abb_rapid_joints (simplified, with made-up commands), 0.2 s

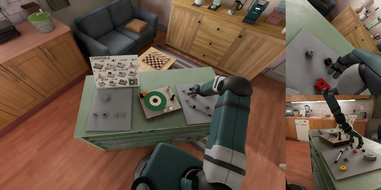R joints -11 66 85 -9 -12, 690 129 51, 5 -12 -99, 94 34 0, 33, tips 15 23 124, 24 70 126, 6 71 125. Torso joints 806. Base. Head 32 58. Camera -1 210 903, 45 28 -85, 53 -85 0
MoveAbsJ [-10.8,66.2,85.1,-9.0,-11.7], v10, fine, tool0;
g_MoveTo 32.5;
Set_thumb [15.1,23.3,124.0];
Set_index [24.0,70.3,125.6];
Set_middle [6.1,71.3,125.4];
Set_torso [806.1];
Set_base [0.0,0.0,0.0];
Set_head [32.0,58.0];

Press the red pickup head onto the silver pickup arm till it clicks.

g_MoveTo 33.1;
Set_thumb [15.1,22.5,124.5];
Set_index [24.0,70.6,125.7];
Set_middle [6.1,71.1,125.5];
Set_head [32.2,58.0];
